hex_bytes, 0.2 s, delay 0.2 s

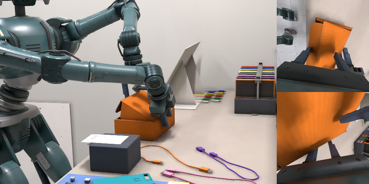R 87 379 1462, 23 80 55, 30 -60 74, 35. L -9 313 1519, 11 99 -6, 92 -13 -38, 77. Base. Camera 432, -1 19 98, 100 3 0

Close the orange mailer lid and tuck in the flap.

800800800800800800AE88018058027F37F57FE4E8800800800
